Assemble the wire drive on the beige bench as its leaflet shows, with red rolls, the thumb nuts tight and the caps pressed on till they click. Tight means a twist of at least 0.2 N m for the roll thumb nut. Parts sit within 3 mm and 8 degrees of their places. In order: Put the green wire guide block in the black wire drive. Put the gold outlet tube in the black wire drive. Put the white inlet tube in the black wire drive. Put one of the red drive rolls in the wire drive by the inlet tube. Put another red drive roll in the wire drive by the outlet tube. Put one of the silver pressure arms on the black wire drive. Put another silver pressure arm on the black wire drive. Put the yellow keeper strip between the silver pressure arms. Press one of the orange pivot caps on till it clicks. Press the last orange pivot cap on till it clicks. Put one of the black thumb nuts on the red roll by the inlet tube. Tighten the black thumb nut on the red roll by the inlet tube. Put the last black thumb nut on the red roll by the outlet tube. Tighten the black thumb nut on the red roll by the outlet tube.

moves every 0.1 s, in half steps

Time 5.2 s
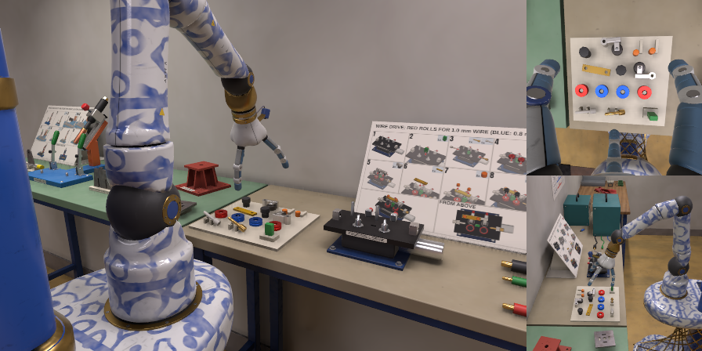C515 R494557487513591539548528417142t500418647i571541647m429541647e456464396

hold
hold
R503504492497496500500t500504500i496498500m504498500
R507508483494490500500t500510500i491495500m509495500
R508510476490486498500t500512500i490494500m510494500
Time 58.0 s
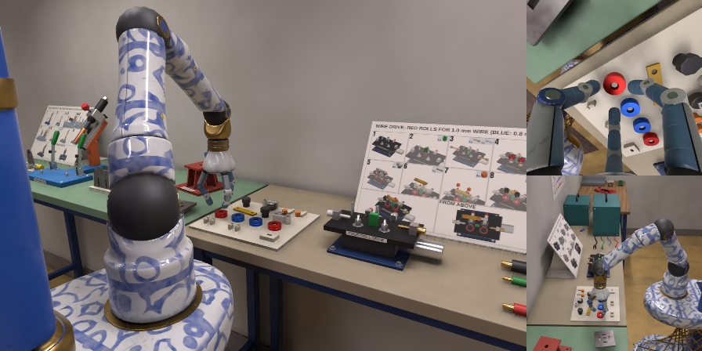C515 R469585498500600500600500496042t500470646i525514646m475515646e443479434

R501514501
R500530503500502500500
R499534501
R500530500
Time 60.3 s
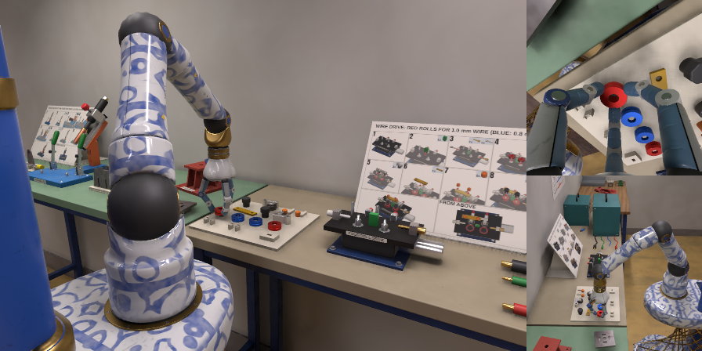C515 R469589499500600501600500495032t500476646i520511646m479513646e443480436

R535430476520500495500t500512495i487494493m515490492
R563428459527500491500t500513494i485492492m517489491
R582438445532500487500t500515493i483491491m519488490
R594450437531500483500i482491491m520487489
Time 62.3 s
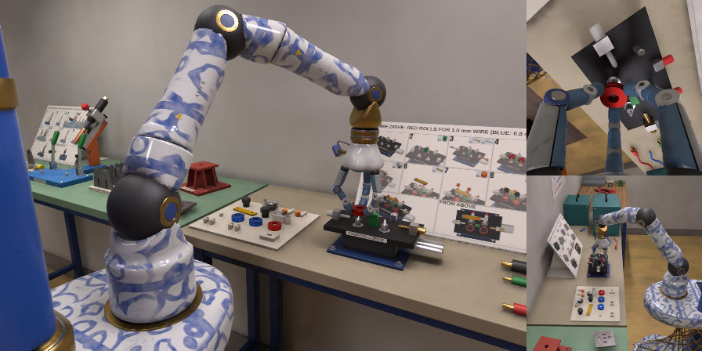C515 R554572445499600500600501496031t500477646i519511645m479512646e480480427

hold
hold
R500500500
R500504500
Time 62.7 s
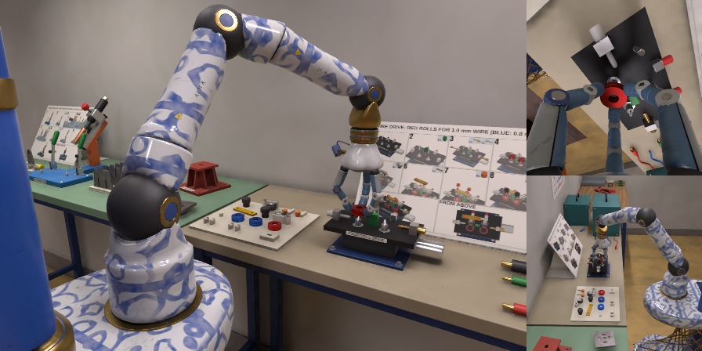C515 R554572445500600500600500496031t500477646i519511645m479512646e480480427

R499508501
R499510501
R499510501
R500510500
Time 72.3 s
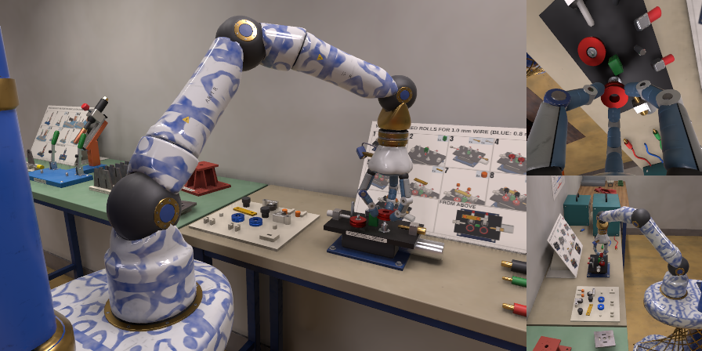C515 R566572437499600500600501495030t500477646i520512646m480511646e490485427

R499506501
R500510500
R500510500
R500510500
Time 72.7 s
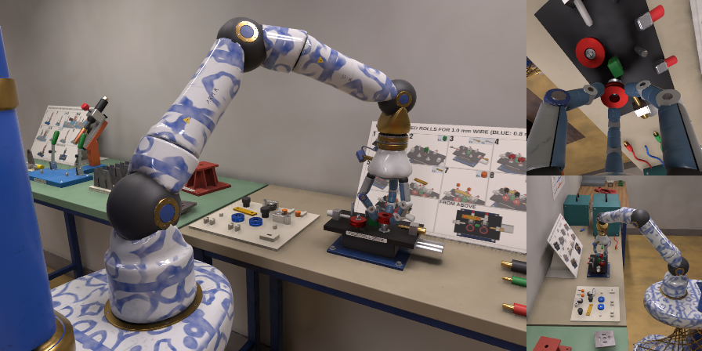C515 R566574437499600500600501495030t500477646i520512646m480511646e490486428

R499510501
R500508500
R500506500
R500506500
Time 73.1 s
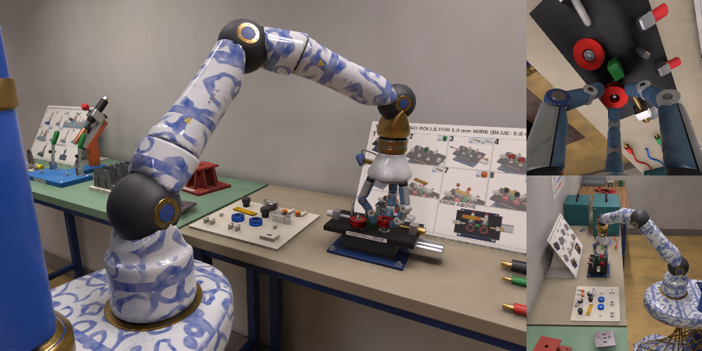C515 R566576437499600500600501495030t500477646i520512646m480511646e490486428

R500508500
R500508500
R500510500
R500510500
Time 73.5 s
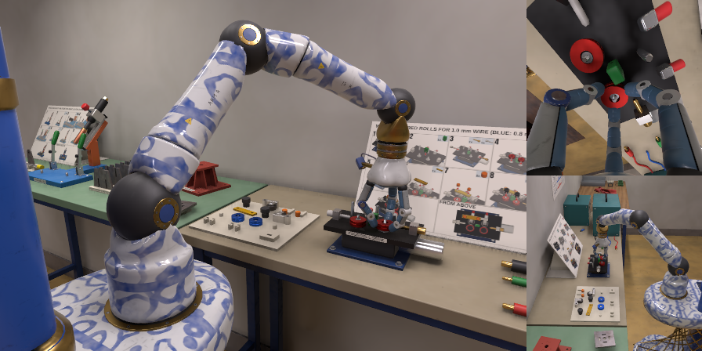C515 R566578437499600500600501495030t500477646i520512646m480511646e491487428

R500510500
R499508499
hold
R500498500
hold
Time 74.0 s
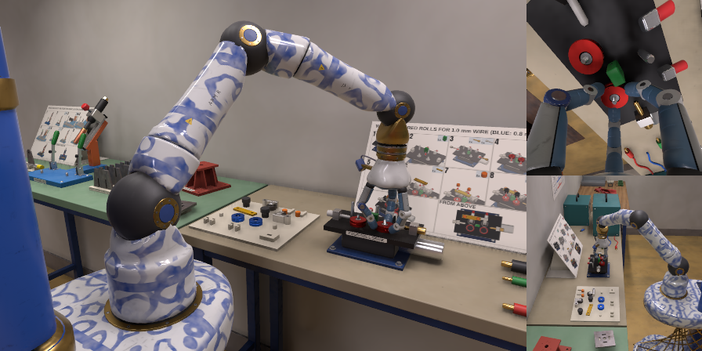C515 R566579437499600500600501495030t500477646i520512646m480511646e491487429

R500500500
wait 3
Rt500508497i489494495m511493495
Rt500501500i499499500m501499500
Rt500499500i501500500m499500500
Rt500499500i501501500m499501500
Rt500498500i501501500m499501500
Rt500498500i502501500m498501500
hold
hold
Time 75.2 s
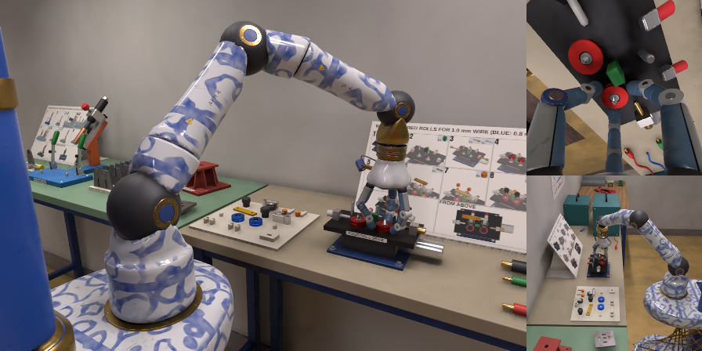C515 R566579437499600500600501495038t500473646i524514646m477513647e491487429

Rt500499500m498501500
Rt500498500
hold
Ri501501500
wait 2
R500486500
R499470501t500502500i498499500m502498500
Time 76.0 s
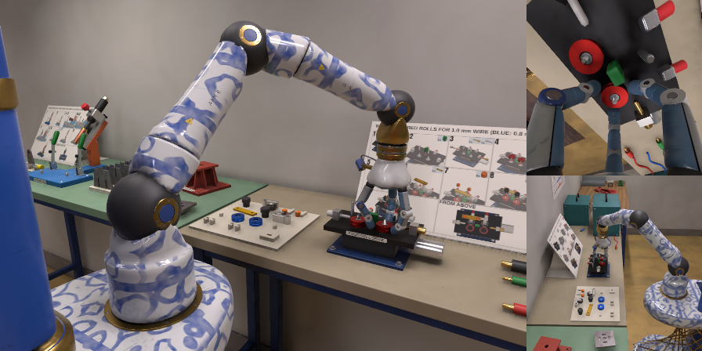C515 R566578437499600500600501495041t500471646i525515646m475514647e491487428

R493460507502500496500t500504500i493496500m504497500
R484456518503502492500i492495500
R461458543508504485500t500504500i496498500m505498500
R438462569514506477500t500504500i497498500m505498500
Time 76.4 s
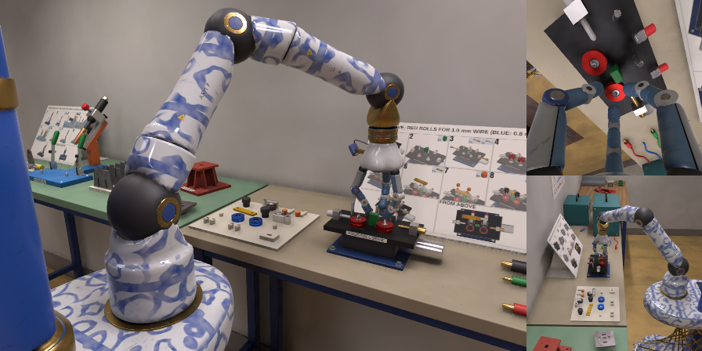C515 R562569442506600504600494494030t500476646i519511646m479512647e482480426

R424470582520506474500t500504500
R422480587525508477500t500501500m501499499
R425488587528508483500t500504498i493496497m506496497
R423492588527508489500t500501500i499499500m500499500
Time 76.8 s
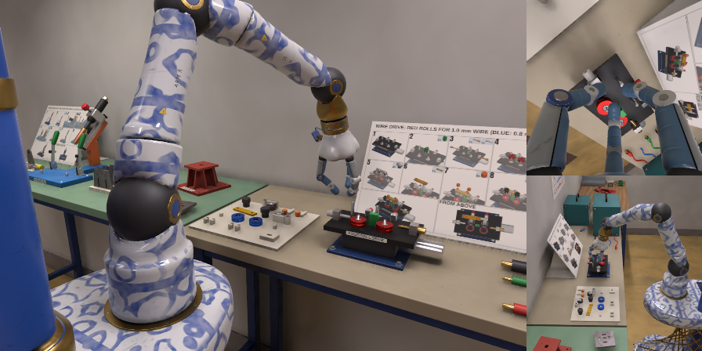C515 R546564462524595520597478485024t500479646i517510646m483510646e465471417

R422496589524508494500t500503499i495497498m505497498
R423500591518508502500t500508497i491494495m510494495
R425504590509508510500t500514494i483490490m517490490e472508528
R424508592501508516500t500498501i502501501m498502501e472518550
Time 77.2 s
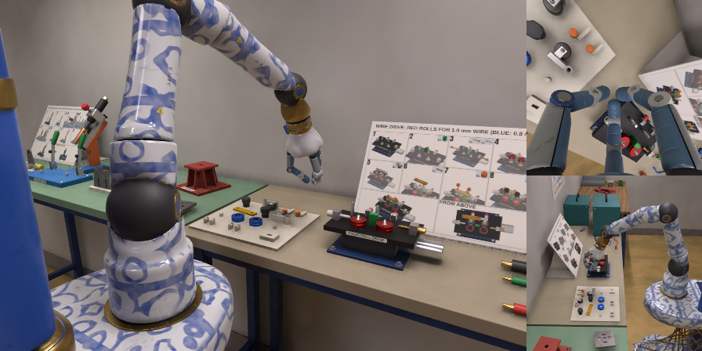C515 R530564482525592531595482476003t500488643i507504641m493504641e457470417

R426512594491508519500t500493504i510506505m490506505e475532571
R427518593482508522500m490507506e478548590
R427524593471510521500
R430532593462510521500
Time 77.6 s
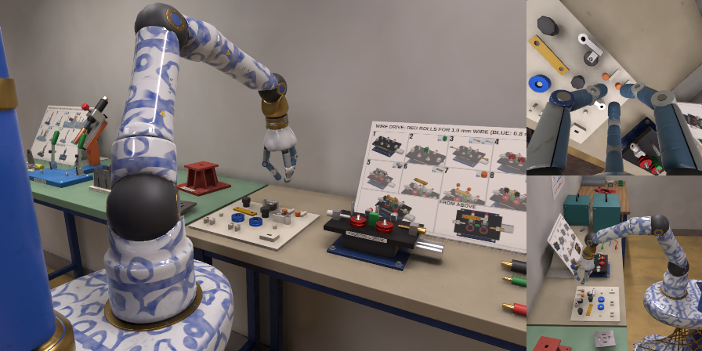C515 R515567500515597520595491472020t500481646i515509646m485509646e452480436

R438548583459508518500
R447562572461506516500
R468560542474504510500
R488552516487502504500
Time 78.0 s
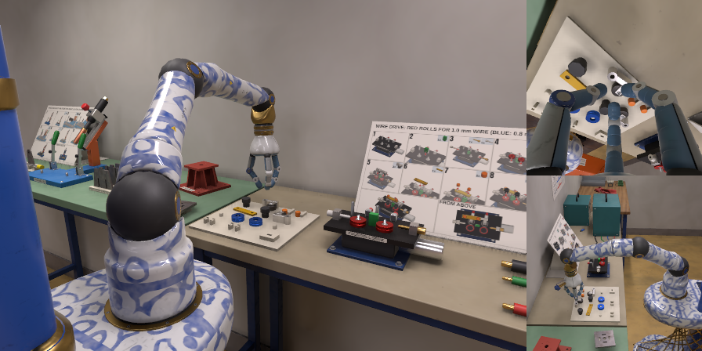C515 R501580517503599488594493468022t500481647i517509646m484509647e455503457

R497526503
R501508501
R501500499501500501500
hold
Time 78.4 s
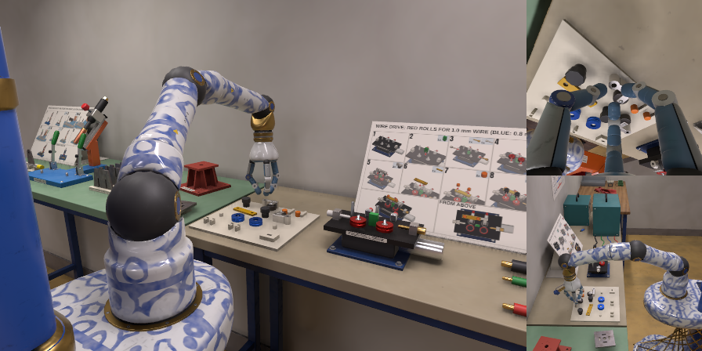C515 R501583517502599486594493467022t500481647i517509646m484509647e456505458

R500502500
R500518500
R500532500
R500532500
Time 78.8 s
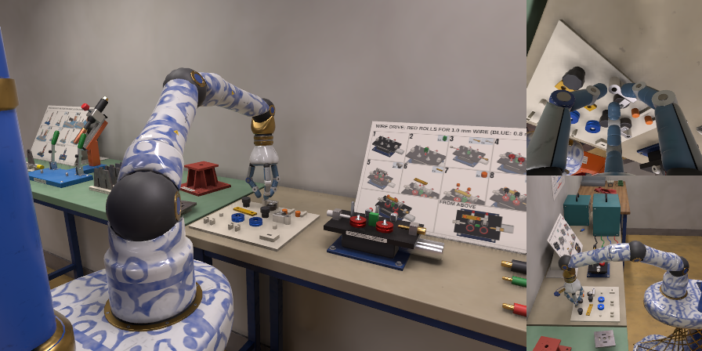C515 R501587517502599486594494467022t500481647i517509646m484509647e456506459

R499526499
R499514499
R500504500
hold
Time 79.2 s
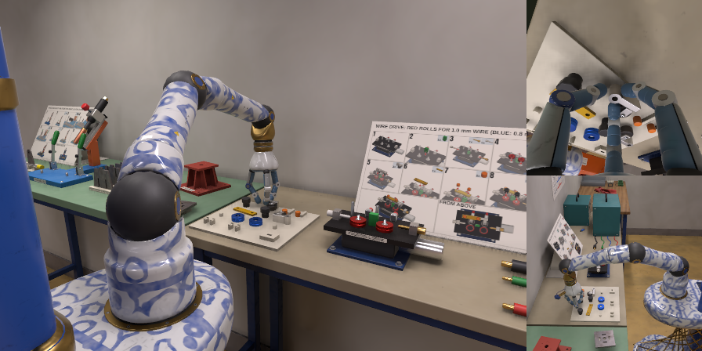C515 R500591517502599486594494467022t500481647i517509646m484509647e456508460

Rt500503500i498499500m503499500
Rt500505500i496498500m504498500
Rt500505500m505498500
Rt500505500i496498500m505497500
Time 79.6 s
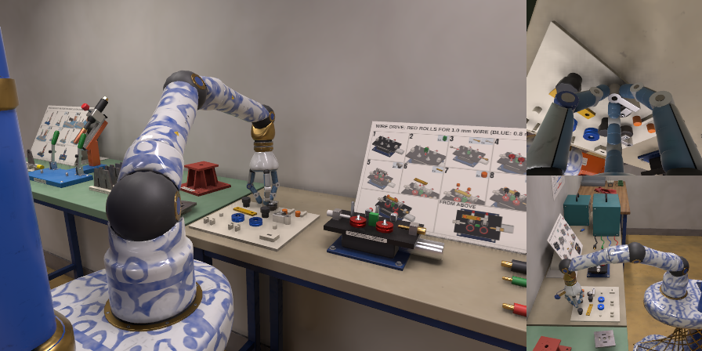C515 R501591517502599487594494467016t500484647i514508646m486508647e456508460

Rt500501499i499500500m502499499
Rt500507497i492496496m509495495
Rt500512493i485491490m516491489
Rt500516491i480489487m520488486
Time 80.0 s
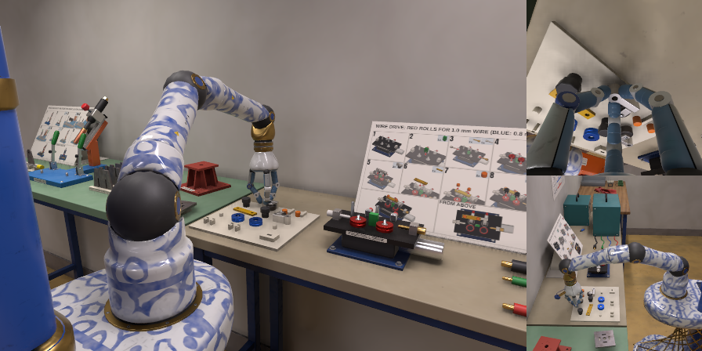C515 R501591517502599487594494467012t500487646i513507646m488507646e456508460

hold
hold
R501484499t500514493m519489488
R503466497501500499500
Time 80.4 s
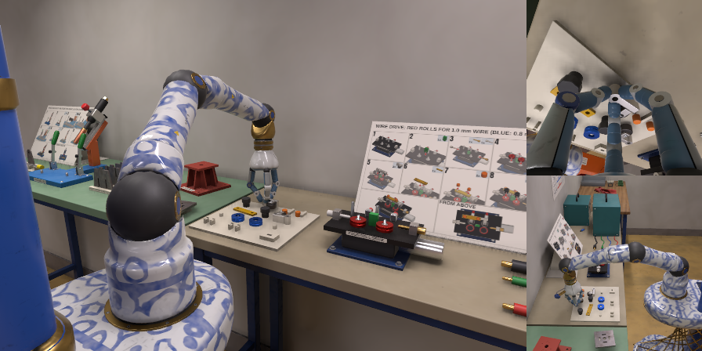C515 R501588517502599487594494467012t500487646i513508646m488507646e456507459

R510446491513500496500
R519430480524500494500
R539424457536498489500
R558428436543498482500e481392398
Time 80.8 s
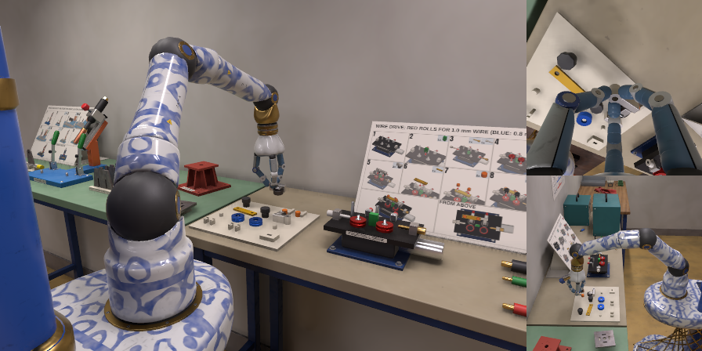C515 R508574511509599509594495467012t500487646i513507646m488507646e453491448

R569442424542500481500e493406393
R575454422536500481500e511424399
R579466420526500482500e520446415
R581472419515500484500
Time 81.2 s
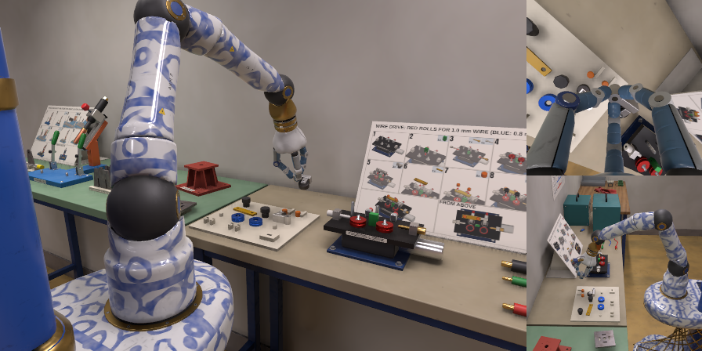C515 R525565494522592533593490465012t500487646i512508646m488507646e454474427

R583478419502500487500
R583484422489502494500
R585488424477504502500
R587492424467502508500
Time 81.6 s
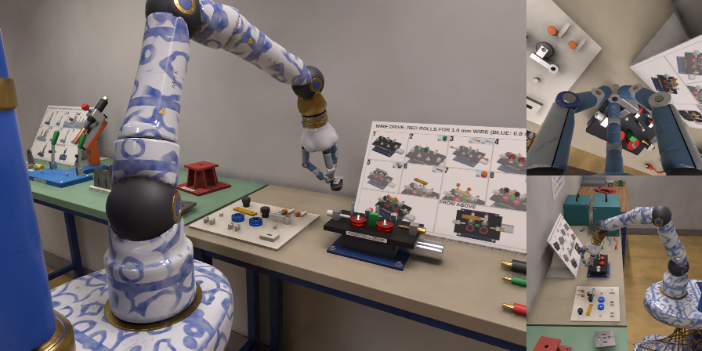C515 R543561476524594523593485466012t500487646i512508646m488507646e461473422

R587496424462502515500
R587500424459502521500
R586508425461502522500i482488488m520490487
R580518433465502521500
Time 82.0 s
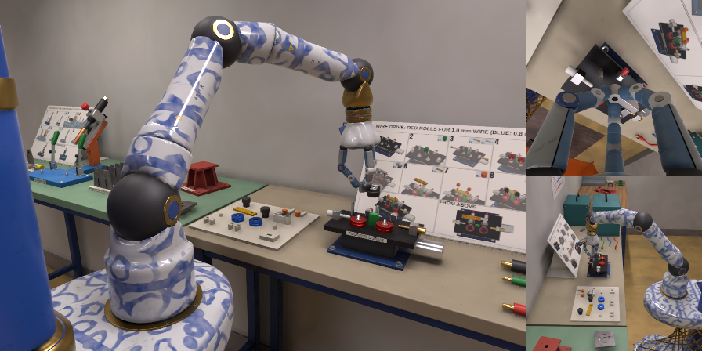C515 R561562459509599494594490468012t500487646i513507646m488507646e478484434

R555526450477502516500
R528530475490502507500
R509518489496500501500
R501506499
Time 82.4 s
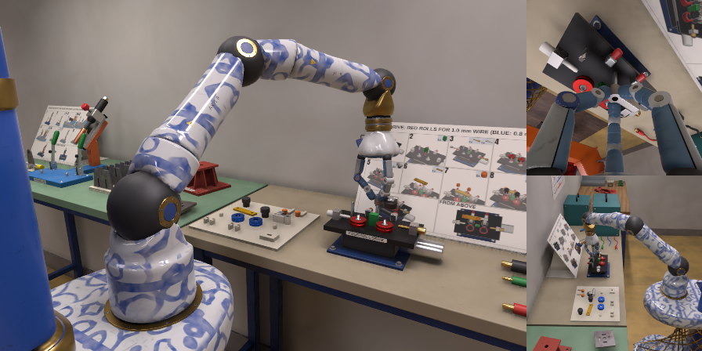C515 R567567453503599486595493469012t500487646i513507646m488507646e488492437

hold
hold
hold
R500504500
R500508500
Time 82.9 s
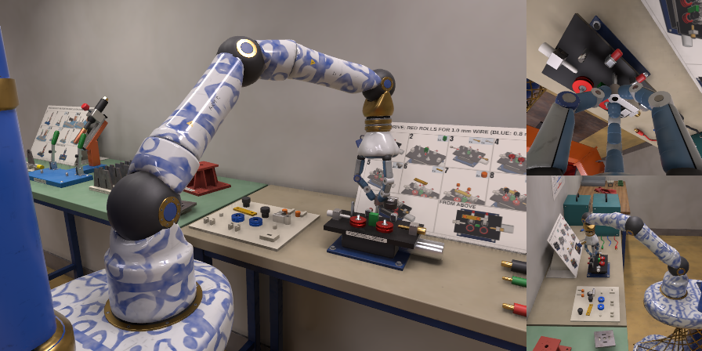C515 R567568453503599486595492469012t500487646i513507646m488507646e488493438

R499510501
R497510500
R500510500
R500510500501500499500
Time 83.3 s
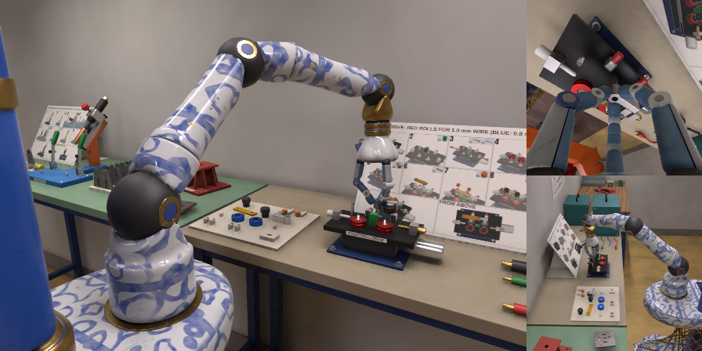C515 R567570453503599486595493469012t500487646i513507646m488507646e488493438

R500510500
R500508500
R500510500
R500510500
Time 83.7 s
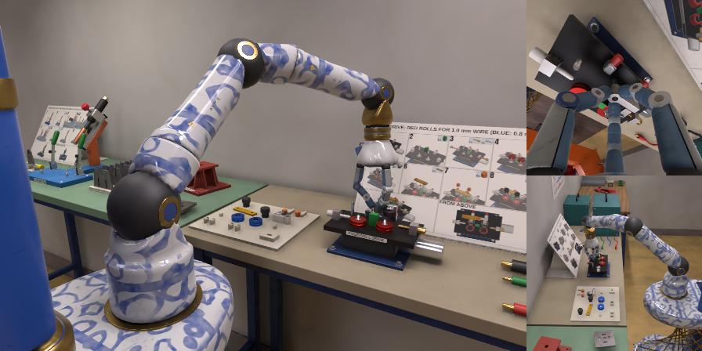C515 R567572453504599487595492469012t500487646i513507646m488507646e488493439

R500510500e498508510
R500510500e498508510
R500510500e501504504
R500510500
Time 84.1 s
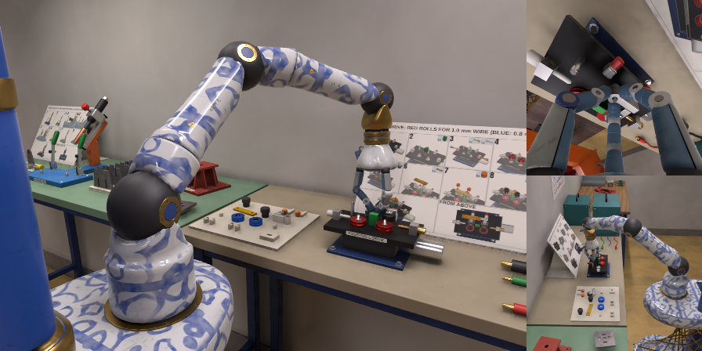C515 R567575453504599487595492469012t500487646i513507646m488507646e488495440

R500512500
R500510500
R500510500
R500508500
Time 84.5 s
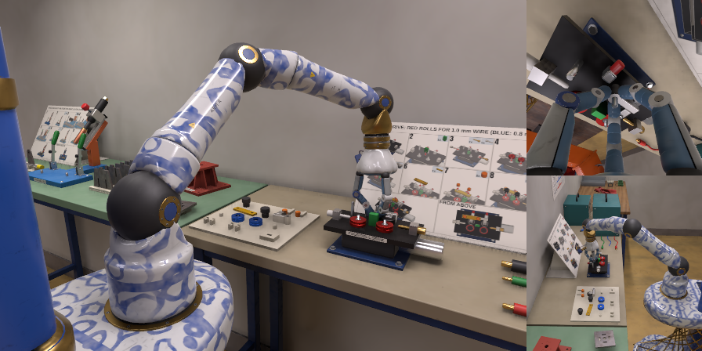C515 R567577453504599487595492469012t500487646i513507646m488507646e489495440

hold
R500502500
hold
hold
R500500500
hold
hold
hold
R500500500
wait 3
Rt500511494i485491491m516492491
Rt500504498i494496497m506497497
Rt500499500i501500500m499500500
Rt500499500i501500500m499501500
Rt500498500i501501500m499501500
Ri501501500
hold
Rm499501500
hold
Ri499499500
Rm499501500
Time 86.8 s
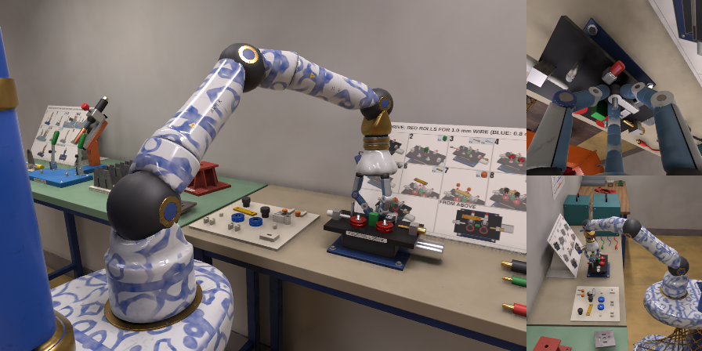C515 R567578453504599487595492469017t500484646i515509646m486508646e489495440

hold
hold
hold
R500486500
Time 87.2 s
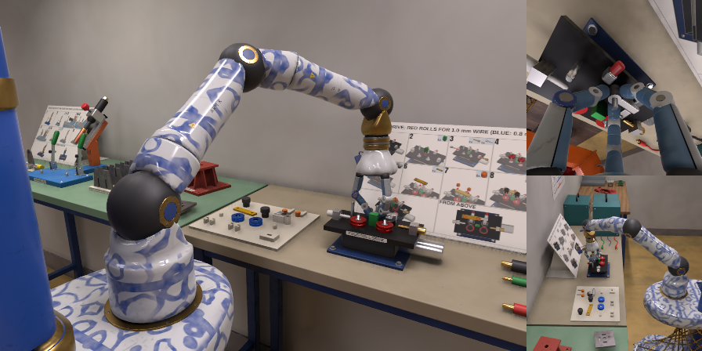C515 R567578453504599487595492469017t500484646i514508646m485508646e489495440

R497472500500498500500t500499500i501500500m499501500
R487462504507482496500
R475460511516462491500t500498500
R456464520522440483500t500498500i501501500m499500500
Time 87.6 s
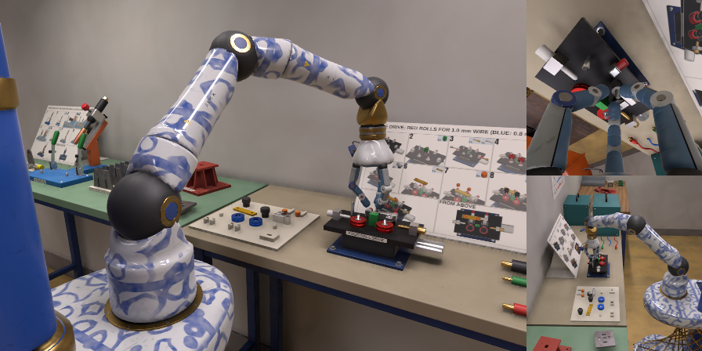C515 R564571455509599493598490482019t500483646i515508646m484509646e484488436

R442472525524424476500i501501500
R436482528520416471500i501501500
R439490528512412468500t500499501
R443494527502412469500
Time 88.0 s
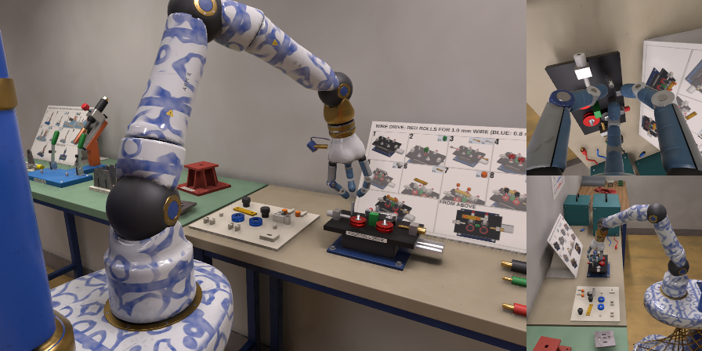C515 R552567461526595518587469539021t500481646i516509646m484509646e470472418

R446496527494410470500i501500500
R449500527489412473500m500501501
R449502527482412474500
R449504527477412478500
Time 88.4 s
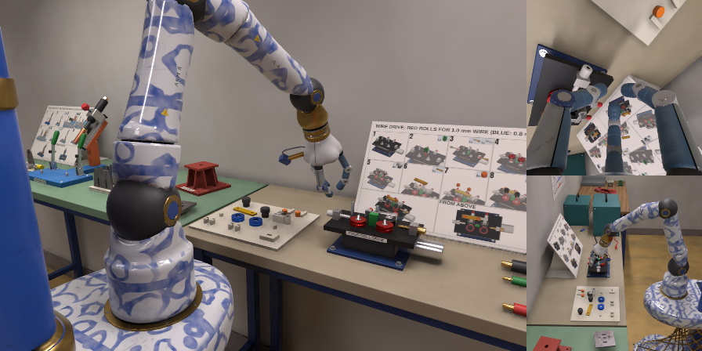C515 R541566468530591529535461585023t500481647i517509646m483510647e465468408

R449506527474412480500
R450510529471412486500
R449512530471412491500
R449516530472410496500
